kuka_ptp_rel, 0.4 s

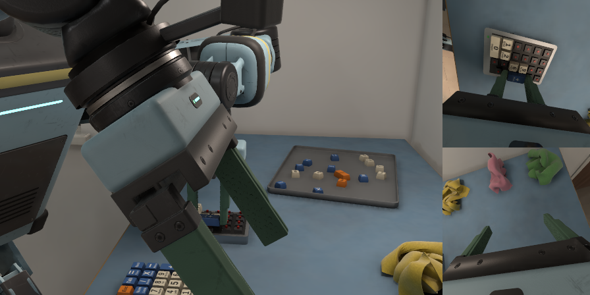R joints -24 146 61 80 -72 55 18, 690 -207 209, 52 22 -83, 39 -92 0, 110. L joints 133 41 -98 123 -83 85 -164, 419 152 40, 0 0 -100, 90 43 0, 37. Torso joints 341. Base. Camera 805 -443 363, -50 82 -28, 85 52 1

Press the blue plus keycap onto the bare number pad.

L: PTP_REL {A1 -0.42, A2 -0.03, A3 -0.21, A4 0.02, A5 -0.52, A6 -0.25, A7 0.07}
L: GRIP(30.8)
